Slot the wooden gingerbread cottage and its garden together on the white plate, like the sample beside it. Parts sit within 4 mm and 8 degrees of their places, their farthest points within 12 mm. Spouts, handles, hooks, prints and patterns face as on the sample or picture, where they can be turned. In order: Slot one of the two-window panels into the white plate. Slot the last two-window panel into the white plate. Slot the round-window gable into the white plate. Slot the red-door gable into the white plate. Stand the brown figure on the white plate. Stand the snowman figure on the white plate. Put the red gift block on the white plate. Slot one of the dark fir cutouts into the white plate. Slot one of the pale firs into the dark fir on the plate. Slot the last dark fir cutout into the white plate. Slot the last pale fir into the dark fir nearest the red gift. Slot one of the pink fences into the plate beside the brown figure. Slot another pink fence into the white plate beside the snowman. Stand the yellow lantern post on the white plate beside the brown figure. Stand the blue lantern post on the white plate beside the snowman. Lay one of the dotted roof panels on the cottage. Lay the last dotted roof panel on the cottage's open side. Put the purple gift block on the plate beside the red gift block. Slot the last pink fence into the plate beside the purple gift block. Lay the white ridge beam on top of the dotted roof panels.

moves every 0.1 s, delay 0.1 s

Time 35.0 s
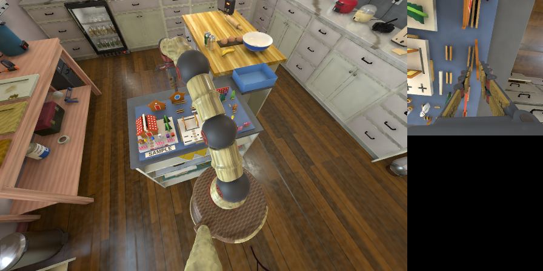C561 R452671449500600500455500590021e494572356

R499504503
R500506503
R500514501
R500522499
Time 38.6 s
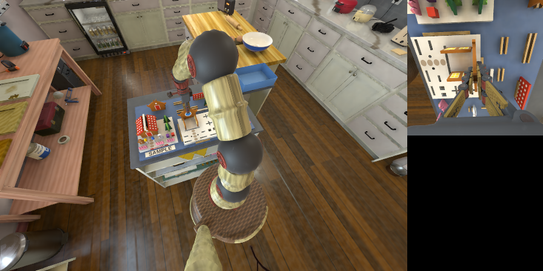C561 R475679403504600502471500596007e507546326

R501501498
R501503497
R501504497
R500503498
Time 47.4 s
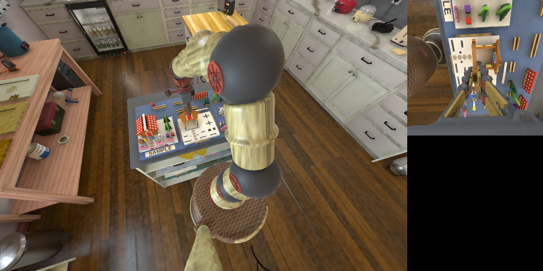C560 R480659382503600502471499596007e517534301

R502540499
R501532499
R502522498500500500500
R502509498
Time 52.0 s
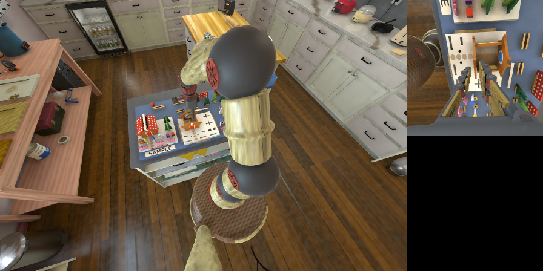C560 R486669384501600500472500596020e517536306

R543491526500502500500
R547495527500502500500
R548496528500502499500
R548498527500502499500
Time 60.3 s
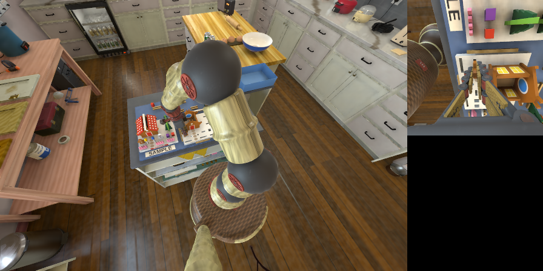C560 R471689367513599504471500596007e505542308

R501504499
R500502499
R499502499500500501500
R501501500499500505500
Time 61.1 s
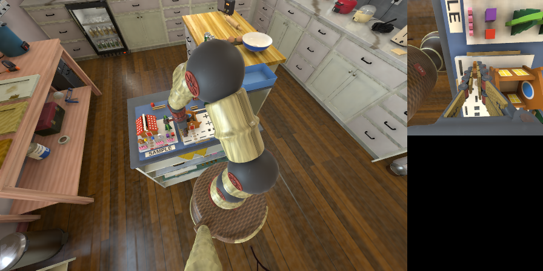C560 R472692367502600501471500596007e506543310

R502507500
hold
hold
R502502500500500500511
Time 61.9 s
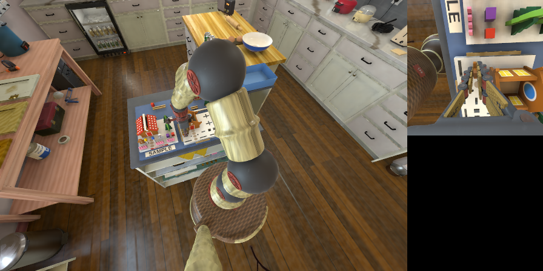C560 R472693367500600500471500596011e508543311

hold
hold
hold
hold
hold
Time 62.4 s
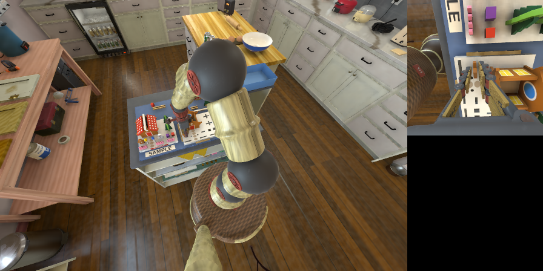C560 R472693367500600500471500596018e508543310

hold
R501498499
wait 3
R501488499
R501475499
R501461499
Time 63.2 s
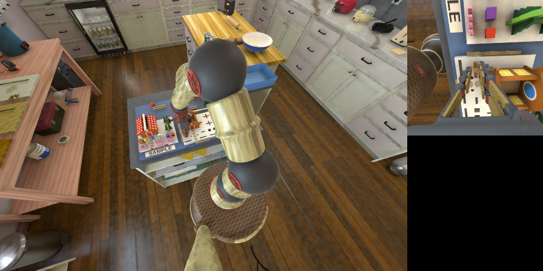C561 R472692366500600500471500596018e508542309

R503454501
R512455509500498500500
R523462519500496500504
R533473528499495500500
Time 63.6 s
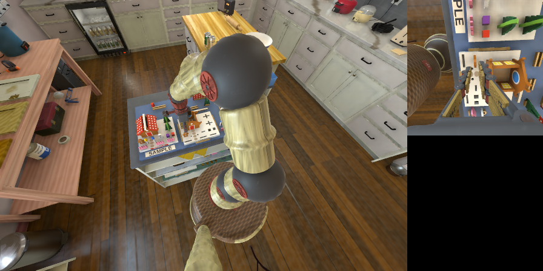C560 R474675368500600501470499595018e515536300

R540481534499495500500
R544489536500495499500
R545492536501495499500
R545495536501496499500
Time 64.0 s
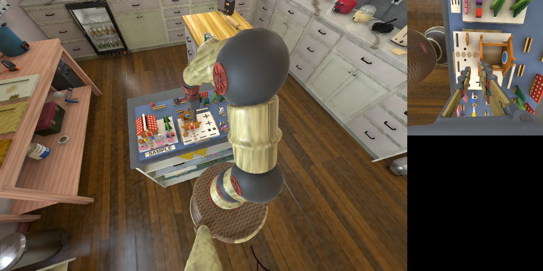C560 R489666381499600500463500593022e519535301

R545498536500496499500
R544502536500495499500
R544504537501495499500
R544507536501495499500
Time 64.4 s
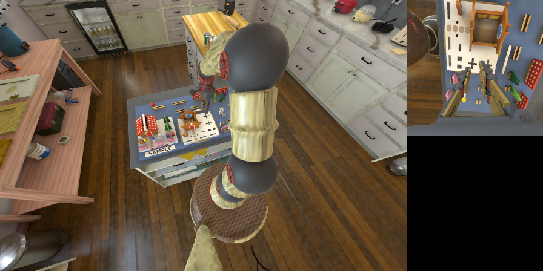C560 R507666395499600499457500590022e523537310

R544509535501495499500
R543514534501495499500
R540518533501496499500
R533524527501496499500
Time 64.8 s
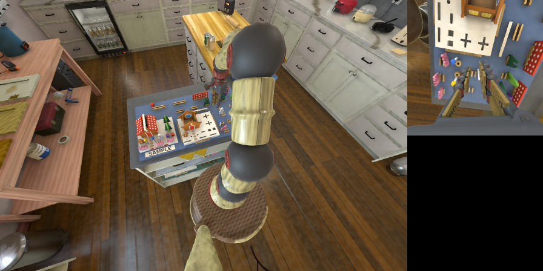C561 R525670410499600499451500587022e528542323

R524527519501496499500
R513525509
R505519503
R501510500501499499500
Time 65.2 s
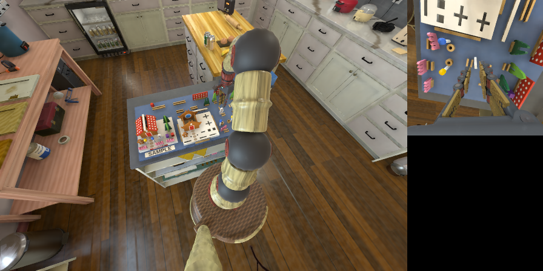C561 R535681418499600499447500585022e532549333

hold
hold
hold
hold
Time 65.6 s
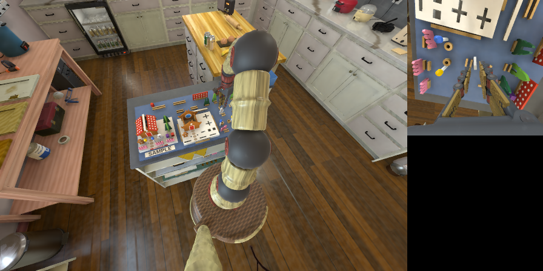C561 R536684419500600500446500584022e532550335

hold
R499498497
hold
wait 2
R499503499
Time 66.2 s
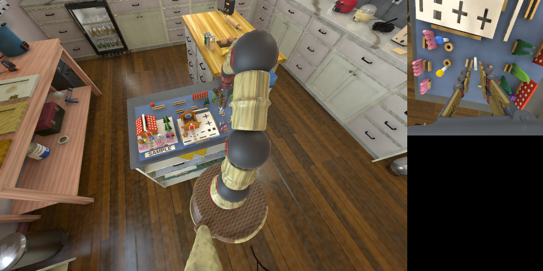C561 R536684418500600500446500584022e532550335

R499508499501499500500
R499514499
R500517499
R500518499500500500500
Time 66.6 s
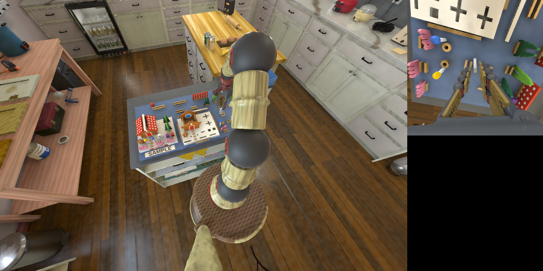C561 R535688419500600500445500584022e532552336

R500515499500500500478
R500510499
R500506498
hold
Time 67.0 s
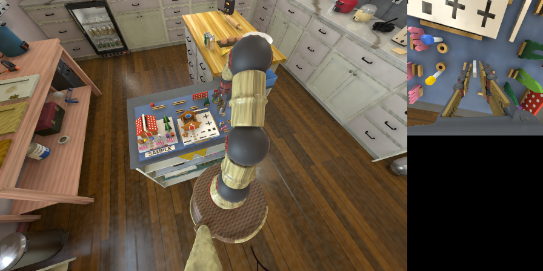C561 R535695418500600500445500584022e532555340

hold
hold
hold
hold
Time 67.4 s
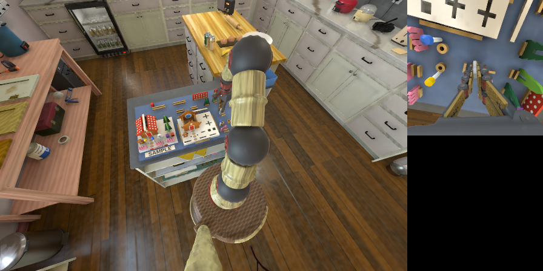C561 R536695418500600500445500584007e532555340

hold
R499489498
R498479497
R492470489501503499500
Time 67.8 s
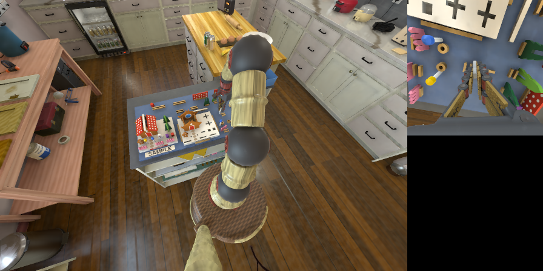C561 R535693418500600500445500584007e532555339

R484468478501505498500
R476472468501506497500
R471480461501507497500
R468488458501507498500
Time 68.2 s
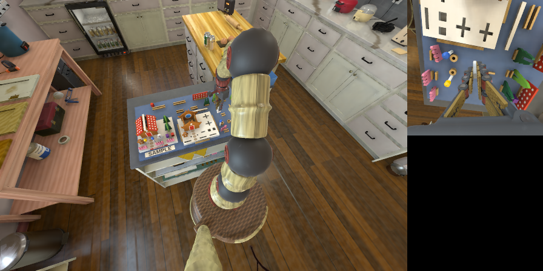C561 R528682409503600502451499587007e528546328

R468491458501506498500
R468494459501506498500
R467498458500507498500
R467502457500507498500
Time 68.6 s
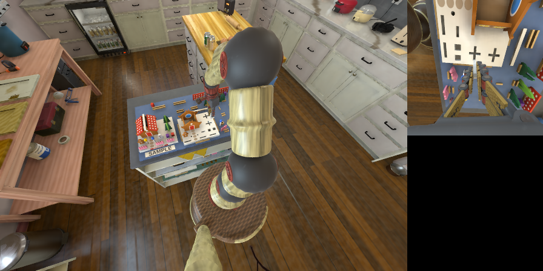C561 R514679393508600505460499591007e523540314

R468506459500507498500
R474512465501506498500
R480517473500505498500
R489518485500504499500
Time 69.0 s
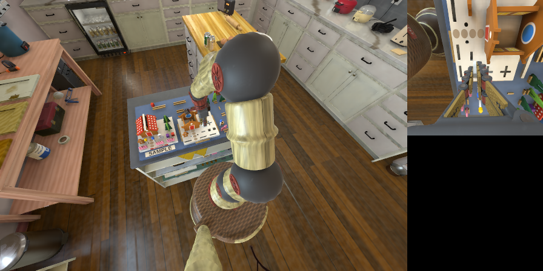C560 R502683377512599505468499595007e519538306

R496515495
R501508499
R502502500
hold
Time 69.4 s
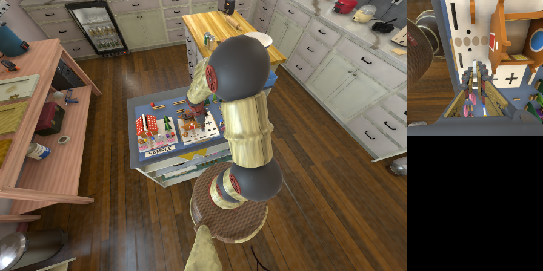C561 R500688375513599504471500596007e516540307

hold
R500498499
hold
R501500499
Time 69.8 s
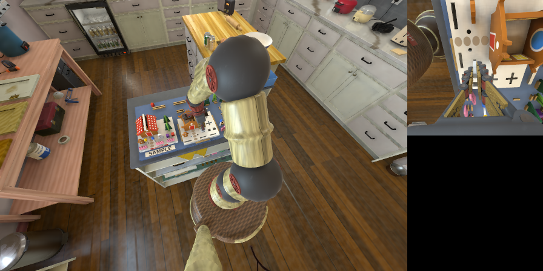C560 R500688375513599505471499596007e516540308

R501502499
R501504499500501499500
R500505500
R500504499500500500500
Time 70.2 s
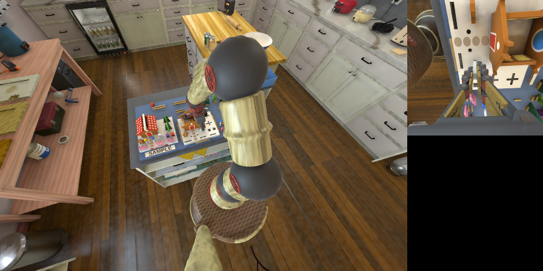C560 R500690375514599504472500596007e516541309

R499501499
R499501498499500503500
R501502499498500507500
R503505500497500510500
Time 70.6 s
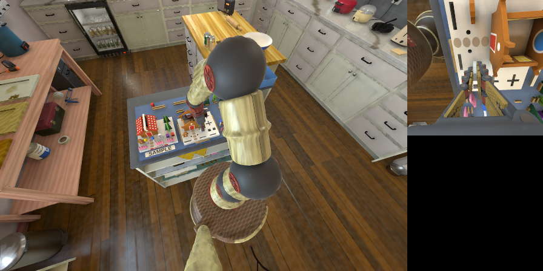C560 R499691375512599504471500596007e515542310

R504507500497500509500
R503508500498500506500
R501508499
R501506499
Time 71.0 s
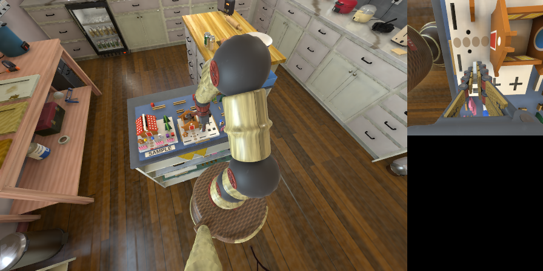C560 R501693375500600500471500596007e518542312

hold
hold
R500502499500500500511
R500499499
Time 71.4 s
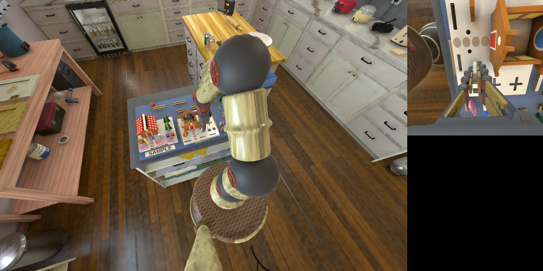C560 R501693376500600500471500596006e518542313

hold
hold
hold
R501498498
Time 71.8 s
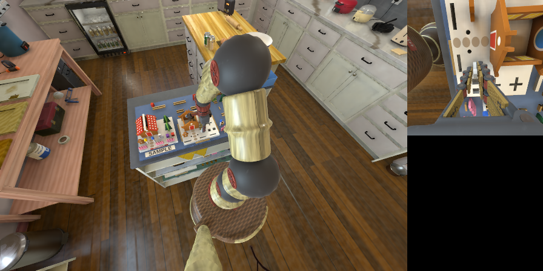C561 R501693375500600500471500596016e519542312

hold
hold
hold
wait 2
R500487499
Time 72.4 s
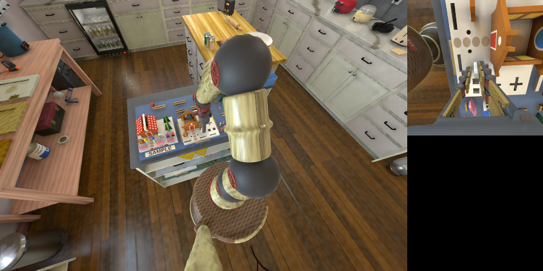C560 R501693375500600500471500596018e519542312

R500475499
R500462499
R499456500
R489458507500503500500
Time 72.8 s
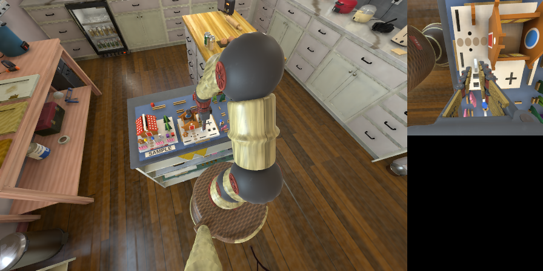C561 R501682375500600501471499596018e520539305

R477466515500505500518
R464477522499506500500
R457484527499506500500
R454489529500506500500
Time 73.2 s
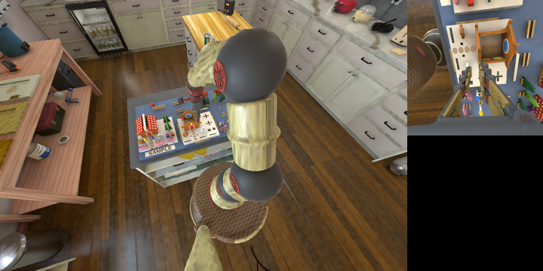C560 R489670383500600500478500598018e519536303

R454492528500505500500
R454494528500505501500
R454497528501505501500
R454499529501505501500
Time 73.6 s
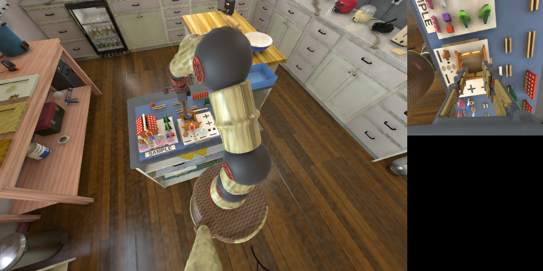C561 R470667395501600500486500599036e511540314

R453500529501505501500
R453501529501505501500
R454502529501505501500
R455504528500505501500
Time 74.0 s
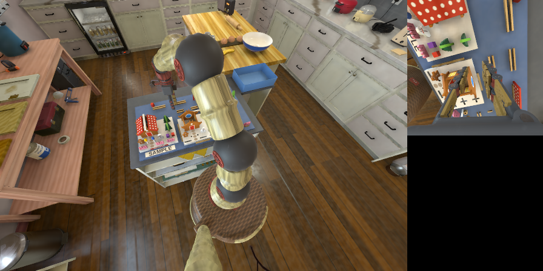C561 R451668407501600500493500600036e500548326

R455505529501505501500
R454508529501505501500
R454509529501505501500
R455511528501505501500
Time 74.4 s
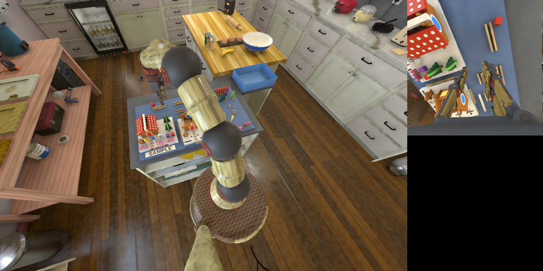C561 R431671420502600500501500600036e488559338

R457513528501505502500
R458517527501506502500
R460521526501506501500
R467527521501505501500
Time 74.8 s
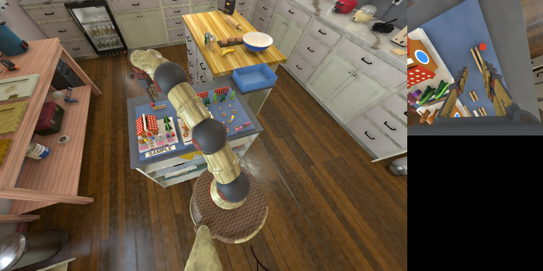C561 R413678432501600500509500600036e475577349

R477529515501504501500
R489524508501503501500
R498517503
R502508501
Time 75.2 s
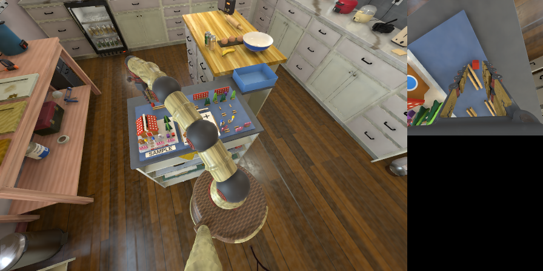C561 R404689437501600500514500599036e468594355

R503502500
hold
hold
hold
hold
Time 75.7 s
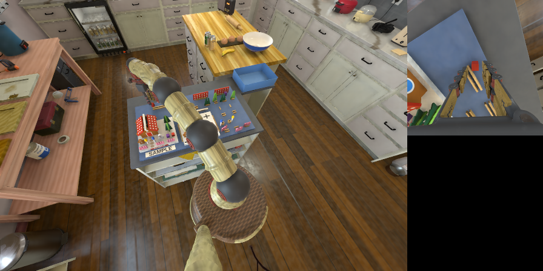C561 R404691438501600501514499599036e467596356

R503498500
R504498500
hold
hold
hold
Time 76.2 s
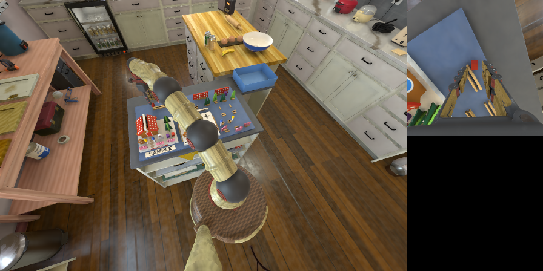C561 R405691438500600501514499599036e468595356

R501503499500501500500
R501507499
R501513499
R501513499500500501464
R502512499
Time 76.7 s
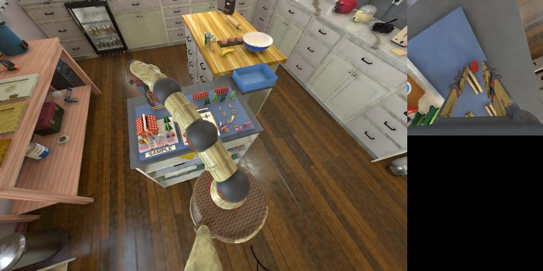C561 R404694438501600501515499599036e467597357

R502507499500500500500
R502503499
hold
hold
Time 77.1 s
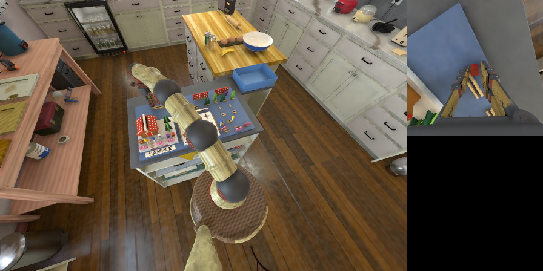C561 R404699438501600500515500599025e467599357

R502498499
hold
hold
R502488499
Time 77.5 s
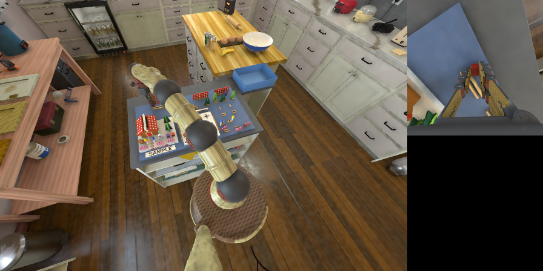C561 R404699438501600500515499599019e467599357

R503476498
R508462496501499501500
R516457492501497501500
R529458487501495501500
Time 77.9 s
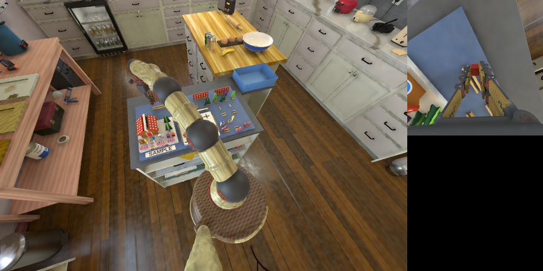C561 R406691437500600501514499599018e469593355

R539465482500495501500
R546473479500495501500
R548478478501495500500
R549482477501495500500
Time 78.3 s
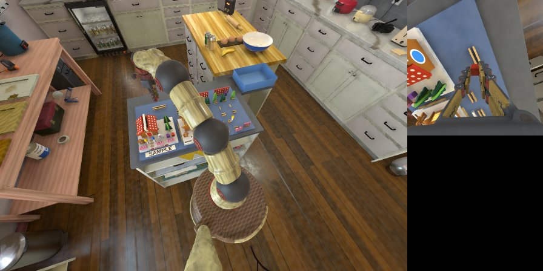C561 R419676430498600503507497600018e479572347

R549484477500496500500
R550486477500496500500
R551488477500495500500
R551489476501495500500
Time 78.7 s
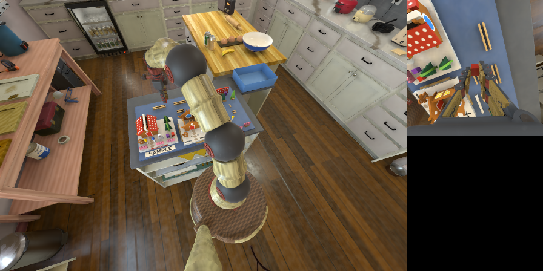C561 R439670421496600504501496600018e493556336

R551490476501496501500
R551492476500496501500
R551494476500495500500
R551494476500495500500
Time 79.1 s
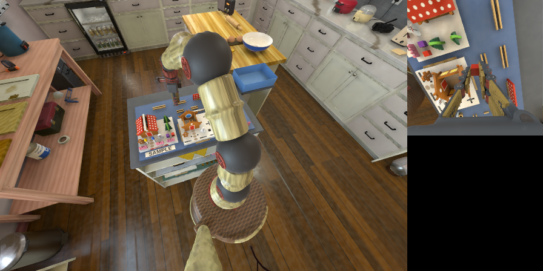C561 R460666411494600506494494600018e505545324

R551495476500496500500
R551496476501496500500
R551498476501495500500
R551499475500495500500
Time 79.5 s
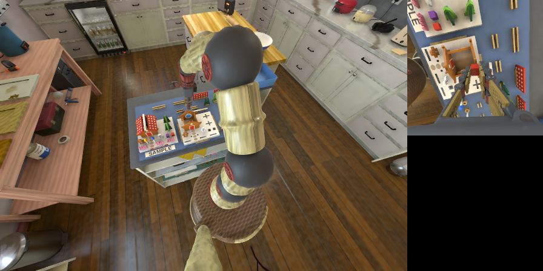C561 R481665401492599507488492599018e516539312

R550500476500496500500
R550503476500496501500
R550505476501495501500
R549509477501494500500
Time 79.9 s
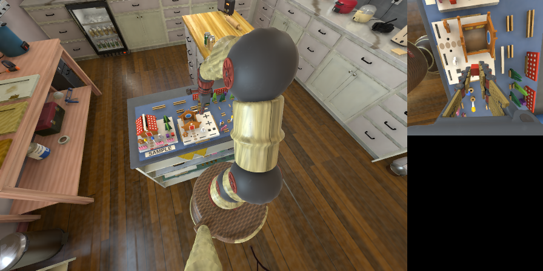C560 R501666390490599507481491598018e524536301

R546515478501494500500
R533524485500495500500
R519532492500497500500
R508539497
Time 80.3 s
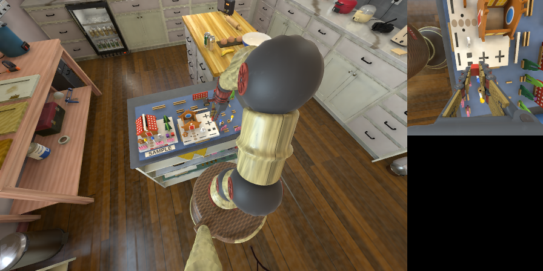C560 R519672382487599508474489596018e528536297

R502540499
R500533499
R500523498
R500510498
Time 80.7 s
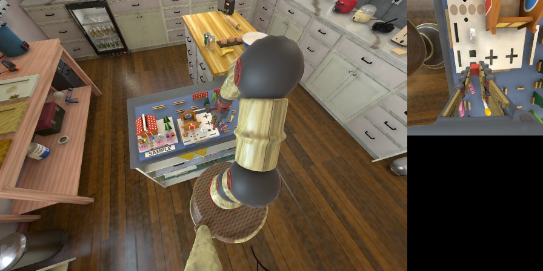C561 R521689381488599507473490596018e529541307

hold
hold
hold
hold
